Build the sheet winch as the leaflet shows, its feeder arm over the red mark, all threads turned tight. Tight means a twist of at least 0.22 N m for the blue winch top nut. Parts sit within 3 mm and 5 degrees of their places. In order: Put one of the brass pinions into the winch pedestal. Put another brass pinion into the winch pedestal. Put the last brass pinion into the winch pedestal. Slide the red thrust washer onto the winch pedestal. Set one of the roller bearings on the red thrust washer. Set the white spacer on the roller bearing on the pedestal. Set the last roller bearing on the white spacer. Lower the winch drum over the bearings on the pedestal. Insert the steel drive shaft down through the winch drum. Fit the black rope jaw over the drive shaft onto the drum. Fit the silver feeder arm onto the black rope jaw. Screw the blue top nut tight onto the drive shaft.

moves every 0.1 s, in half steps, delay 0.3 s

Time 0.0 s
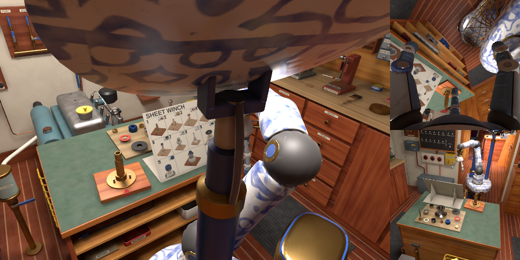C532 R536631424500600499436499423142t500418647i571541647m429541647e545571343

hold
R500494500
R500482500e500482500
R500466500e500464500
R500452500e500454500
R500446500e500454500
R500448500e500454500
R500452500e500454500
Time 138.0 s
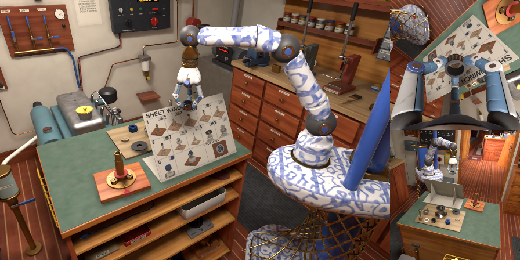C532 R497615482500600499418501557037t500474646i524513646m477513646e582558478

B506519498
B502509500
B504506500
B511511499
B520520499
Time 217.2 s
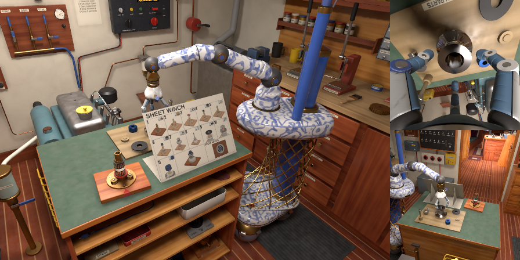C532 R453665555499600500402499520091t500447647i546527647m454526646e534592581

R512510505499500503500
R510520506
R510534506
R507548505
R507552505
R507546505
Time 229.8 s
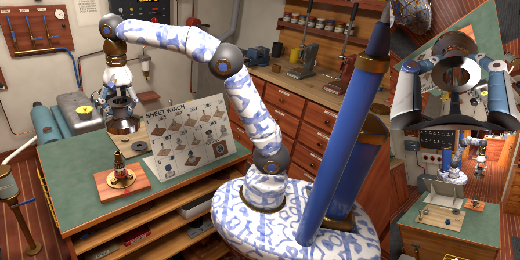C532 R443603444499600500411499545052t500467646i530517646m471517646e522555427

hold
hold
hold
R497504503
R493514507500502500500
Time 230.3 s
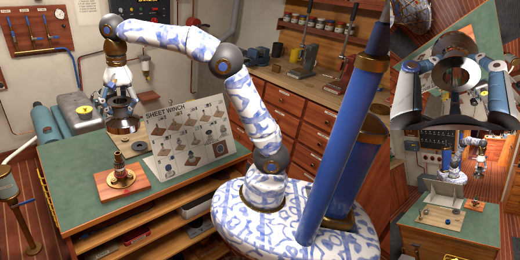C532 R443603445499600500411499545052t500467646i530517646m471517646e522555427

R487530515500506500500i473483486m525483487
R481546523500510500500
R472566531500512500500
R466578534501514501500
R466580534500514503500
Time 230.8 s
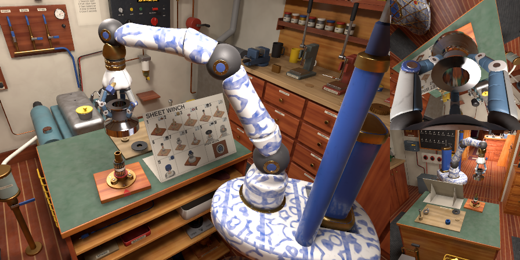C532 R441608447499600500412499548052t500467646i530517646m471517646e521556428

R472572531500512503500
R478560526501510501500
R484548518500508500500
R490532509
R494516505t500522492m526485488
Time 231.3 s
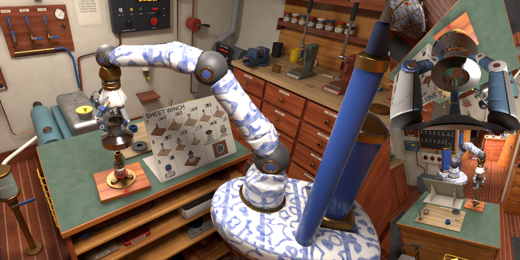C532 R434626455499600500418499557052t500467647i530517646m471516646e513562432

R499506501501500501500
hold
hold
hold
hold
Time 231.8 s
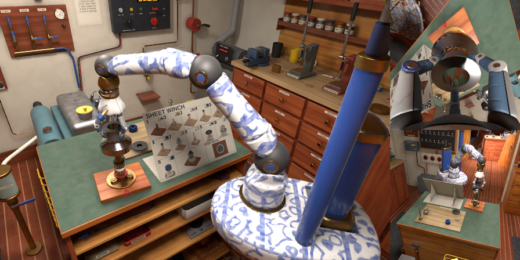C532 R431635457499600500420499560052t500467647i530517646m471516646e509565433

hold
R499492499
hold
R500494497
hold
Ri474482487
hold
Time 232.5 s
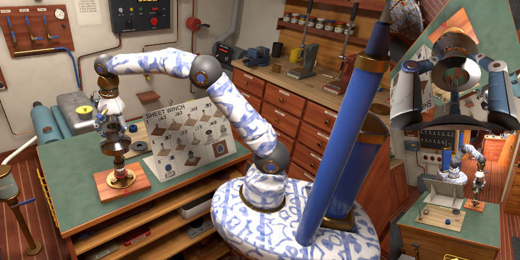C532 R431634457498600500420498560052t500467647i530517646m471516646e509565433

R500500503
R498508507
R498526510
R498550507499500499500
R500568503
R501578501
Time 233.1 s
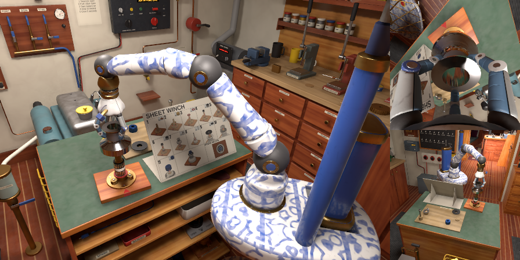C532 R430635458498600501420498560052t500467647i530517646m471516646e509565433

R501570501
R501558501
R500542500
R501534499
R501532499
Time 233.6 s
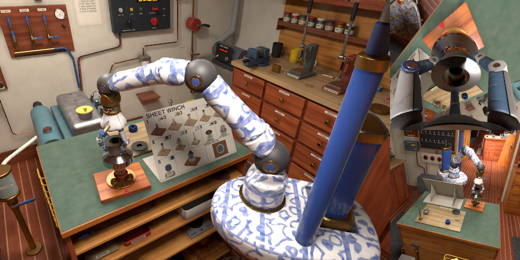C532 R430653459499600500420500560052t500467647i530517646m471516646e505569434

R500536500
R500542500
R500548500
R500544500
R500530500
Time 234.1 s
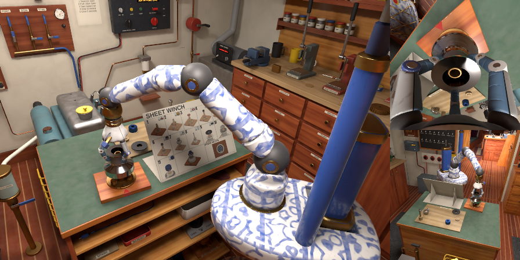C532 R430664459499600500420499560052t500467647i530517646m471516646e503572435

R500516500t500511497i486490495m514492495
Rt500501500i499500500m501500500
R500500500t500499500i501500500m499500500
Rt500499500i501501500m499501500
Rt500499500i501501500m499501500
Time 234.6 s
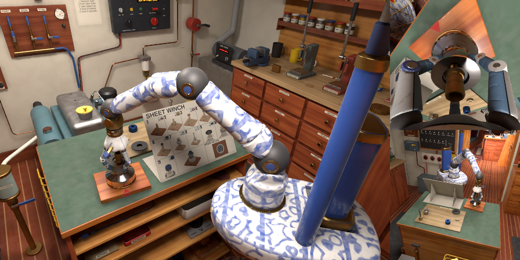C532 R430674459499600500420499560052t500466647i530517646m471516646e500575436

Rt500498500i502501500m498501500
Rt500491500i507504500m493504500
Rt500486499i511507500m489507500
Rt500486499i512507500m487508500
Rm491506500
Rt500496500
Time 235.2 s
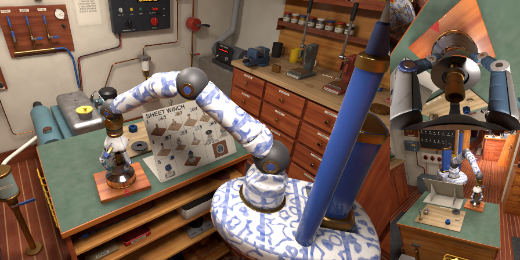C532 R430674459499600500420499560066t500459647i536520647m465520647e500575436

hold
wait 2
R500490500
R500478500
R501460499
R501446499
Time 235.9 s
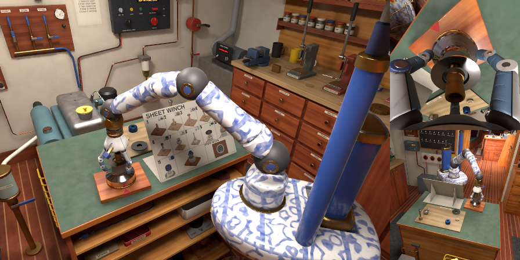C532 R430674459499600500420499560090t500447646i546526647m454526647e500575436

R502444496
R500446492
R501442477
R500430462
R501420445
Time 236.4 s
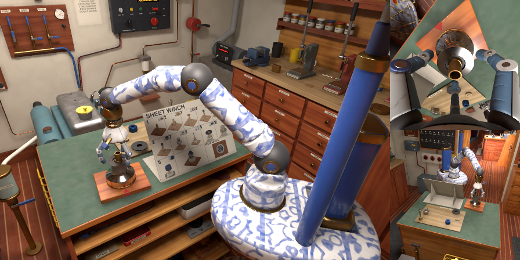C532 R430664458499600500420499560090t500447646i546526647m454526647e503571435

R501410436t500503500i498499500m502499500
R502406431t500509500i493496500m507496500
R502408431t500512500i490494500m510494500
R500416435500500497500t500512500i490494500m510494500
R503426441t500512500i490494500m510494500
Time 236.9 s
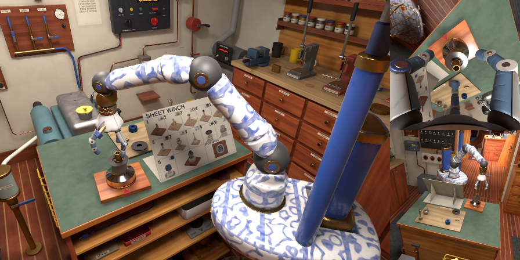C532 R430642446499600500420499560088t500448646i545526647m455526647e509565429

R501438450t500512500i489494500m511494500
R502450460t500512500i489494500m511494500
R500468473t500507500i490494500m510494500
R501480483t500506499i492496498m507496498
Rt500502500i498499500m502499500
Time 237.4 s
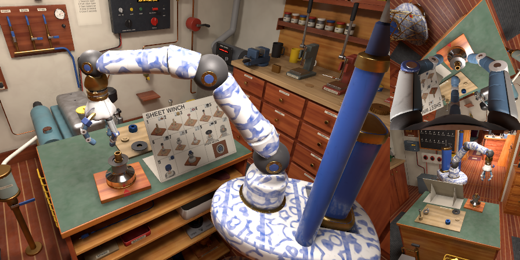C532 R431623431500600501420499560051t500468647i530517647m470517647e512561422

Rt500503499i496498498m504498498
R500500500t500510497i487492495m513492495
Rt500501500i498499500m502499500
Rt500507498i492495497m508495497
Rt500495502i507504503m494504503 B497497500
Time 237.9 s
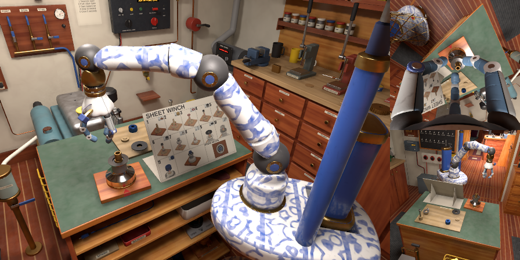C532 R431619427500600501420500560035t500475646i522513646m478513646e512561421

B492492500
R501498501 B486486500
B481481500
B477476499
B472472499
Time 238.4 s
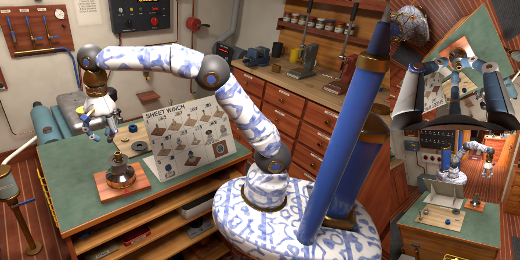C532 R433619429500600501420500560030t500476646i520511646m481511646e513561422

B468469500
B465466500
B463463499
B462461499
B461460500
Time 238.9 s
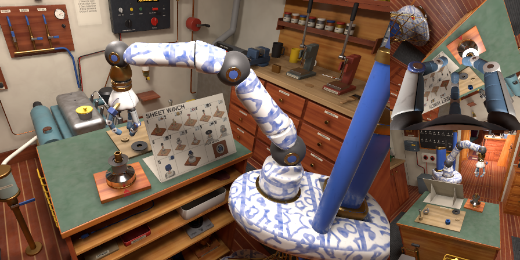C532 R450619440500600500420500560033t500475647i521512646m479512646e528561432

B461461500
B462463499
B465465499
B467467500
B471471500
